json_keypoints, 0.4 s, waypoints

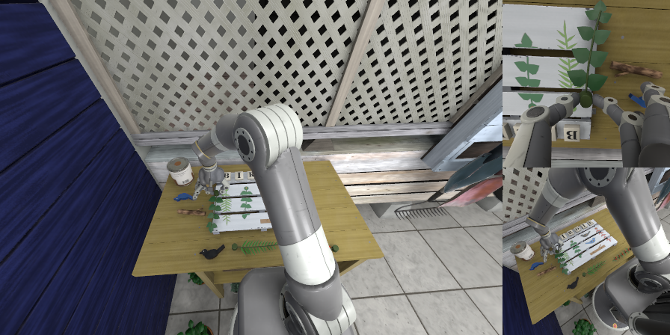R 534 300 126, 0 0 -100, 0 100 0, 19, tips 0 -23 176, 30 102 173, 0 19 178, -30 101 173. Base. Camera 21 152 811, 70 -4 -71, -6 -100 0
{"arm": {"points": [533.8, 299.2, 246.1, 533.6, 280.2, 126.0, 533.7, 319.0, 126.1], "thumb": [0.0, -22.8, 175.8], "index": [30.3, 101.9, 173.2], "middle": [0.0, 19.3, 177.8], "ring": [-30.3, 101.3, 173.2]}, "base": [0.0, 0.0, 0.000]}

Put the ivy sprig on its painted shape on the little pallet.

{"arm": {"points": [605.7, 158.1, 238.1, 605.4, 145.7, 118.1, 605.3, 169.9, 118.0], "thumb": [0.0, -18.2, 174.7], "index": [30.3, 101.5, 173.4], "middle": [0.0, 12.1, 176.0], "ring": [-30.3, 100.9, 173.4]}}
